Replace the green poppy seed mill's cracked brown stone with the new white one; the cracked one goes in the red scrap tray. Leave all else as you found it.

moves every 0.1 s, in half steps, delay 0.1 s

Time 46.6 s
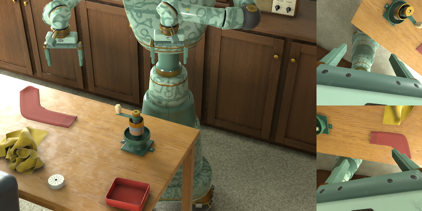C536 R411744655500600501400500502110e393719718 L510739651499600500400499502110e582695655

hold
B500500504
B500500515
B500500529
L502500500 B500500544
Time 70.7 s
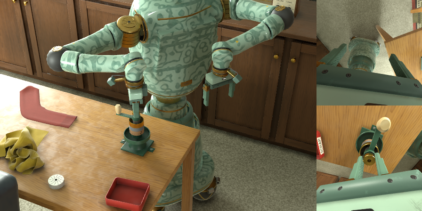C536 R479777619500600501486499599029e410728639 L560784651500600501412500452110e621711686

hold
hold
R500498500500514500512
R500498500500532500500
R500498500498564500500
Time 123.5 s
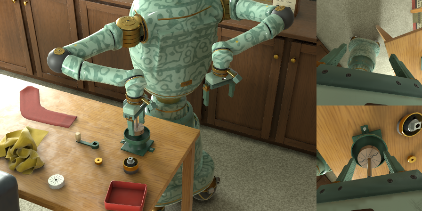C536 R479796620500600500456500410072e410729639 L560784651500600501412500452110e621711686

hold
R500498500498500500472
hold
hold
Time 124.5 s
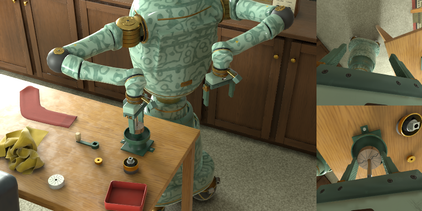C536 R479792619500600499456500410056e410729639 L560784651500600501412500452110e621711686

R500418502
R500414502
R498418496
R496434472
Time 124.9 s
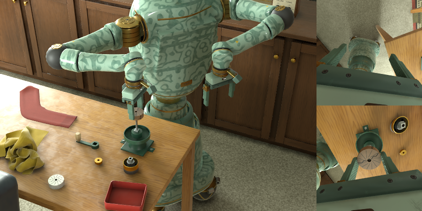C536 R479775619501600499456500410056e409726640 L560784651500600501412500452110e621711686

R494456441e513486483
R492482411e520486475
R490500393
R490514387
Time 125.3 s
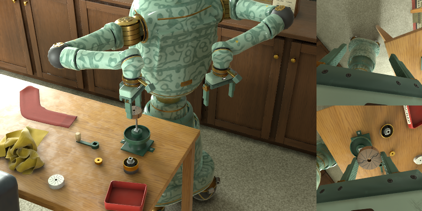C536 R478768605500600500456501410056e412723637 L560784651500600501412500452110e621711686

R488524387
R488532389
R488538389
R490544391
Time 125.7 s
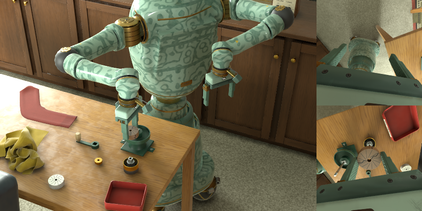C536 R476774582501600501456501410056e419724629 L560784651500600500412500452110e621711686

R490548393
R489556397
R489564403
R490576415
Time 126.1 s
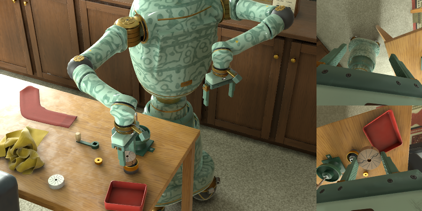C536 R474784560501600501456501410056e431728621 L560784651500600500412500452110e621711686

R493582429
R495574454
R496556478
R496532494
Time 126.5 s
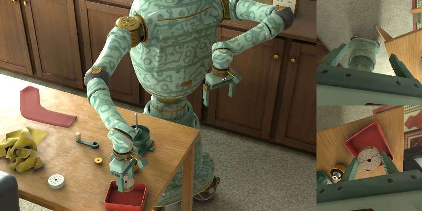C536 R473800547501600501456501410056e446735615 L560784651500600501412500452110e621711686

hold
R500500500500500500500
hold
hold
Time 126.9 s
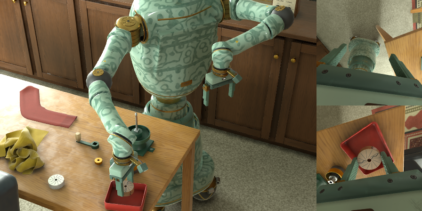C536 R472803547501600500456500410056e448737615 L560784651500600501412500452110e621711686

R498518502
R498538504
R498552504
R498552502
